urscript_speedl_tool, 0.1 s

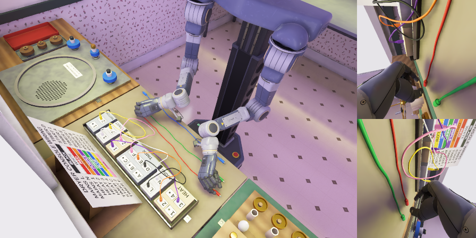R -135 885 759, -59 57 57, -71 -3 -71, 10, tips 15 29 124, 16 64 125, 7 44 74, -10 40 66, -21 39 59. L 209 887 366, 58 57 -58, 69 3 72, 10, tips 15 -29 124, 15 -65 125, 7 -43 74, -10 -40 66, -21 -39 59. Base. Camera 920, 5 78 63, 100 -7 0

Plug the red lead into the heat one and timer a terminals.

speedl(in_tool([0.003, 0.002, 0.002, 0.00, 0.00, 0.00]), a=5) # right
rq_move(228) # right
set_thumb([0.000, 0.000, 0.000]) # right
set_index([0.000, 0.000, 0.000]) # right
set_middle([0.000, 0.000, 0.000]) # right
set_ring([0.000, 0.000, 0.000]) # right
set_little([0.000, 0.000, 0.000]) # right
speedl(in_tool([0.000, 0.000, 0.000, 0.00, 0.00, 0.00]), a=5) # left
rq_move(228) # left
set_thumb([0.000, 0.000, 0.000]) # left
set_index([0.000, 0.000, 0.000]) # left
set_middle([0.000, 0.000, 0.000]) # left
set_ring([0.000, 0.000, 0.000]) # left
set_little([0.000, 0.000, 0.000]) # left
set_base([0.000, 0.000, 0.00])
